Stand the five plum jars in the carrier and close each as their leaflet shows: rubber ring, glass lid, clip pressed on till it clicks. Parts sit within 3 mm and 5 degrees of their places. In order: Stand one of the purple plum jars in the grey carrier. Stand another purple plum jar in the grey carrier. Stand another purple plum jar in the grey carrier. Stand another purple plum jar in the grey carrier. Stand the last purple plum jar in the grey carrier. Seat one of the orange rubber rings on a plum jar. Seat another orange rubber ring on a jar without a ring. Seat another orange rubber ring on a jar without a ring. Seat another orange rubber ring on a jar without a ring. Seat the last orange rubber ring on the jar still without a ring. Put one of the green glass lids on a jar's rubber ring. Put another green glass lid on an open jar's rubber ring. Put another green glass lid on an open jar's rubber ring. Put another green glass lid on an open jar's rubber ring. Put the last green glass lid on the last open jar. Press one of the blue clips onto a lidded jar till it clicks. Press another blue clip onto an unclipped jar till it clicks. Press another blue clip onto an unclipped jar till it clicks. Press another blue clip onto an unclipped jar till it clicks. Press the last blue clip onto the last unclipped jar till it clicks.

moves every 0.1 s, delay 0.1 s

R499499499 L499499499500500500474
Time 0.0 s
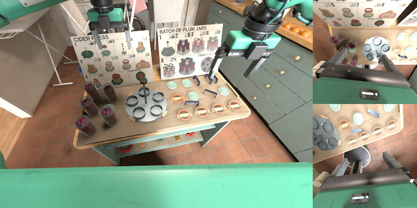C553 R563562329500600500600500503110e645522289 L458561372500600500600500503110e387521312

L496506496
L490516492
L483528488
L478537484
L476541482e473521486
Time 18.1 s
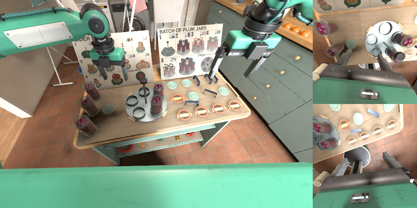C553 R563562329500600500600500503110e645522289 L454585349501600500600499494082e372534304

L452514486e468513466
L453515482e470514464
L455515480e471512461
L456516477
L464515479
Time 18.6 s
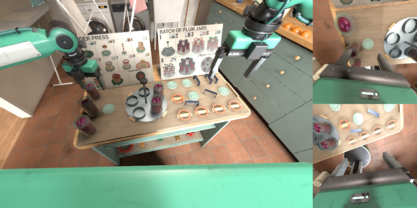C553 R563562329500600500600500503110e645522289 L429593342501600500600499494082e355540284

L475513484
L487509490
L495504496
L499500498
L500499499
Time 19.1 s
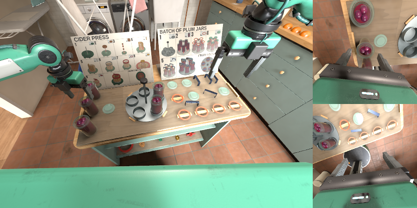C553 R563562330500600500600500503110e645522289 L417599335500600500600500494082e348545272

hold
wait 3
L502499499
hold
hold
hold
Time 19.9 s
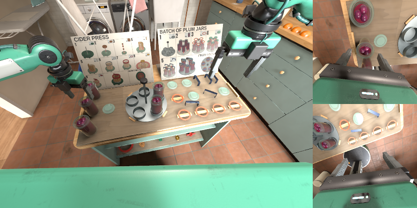C553 R563562329500600500600500503110e645522289 L418599335500600500600500494082e348545272

L502505498
L503511497
L502514498
L500513499
L500511499
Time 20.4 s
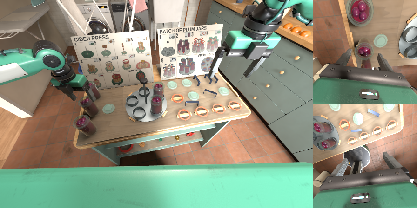C553 R563562330500600500600500503110e645522289 L418603334500600500600500494082e348546272

L500508499
L500504499
L500502499
hold
hold
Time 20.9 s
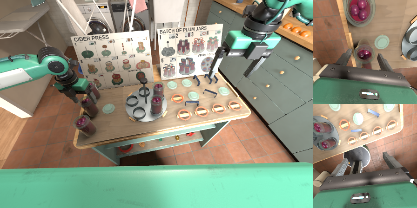C553 R563562329500600500600500503110e645522289 L418608334500600500600500494082e348548272

L501499499500499500460
L501499499500499501460
L500499499500500501470
L500499499
L500497500
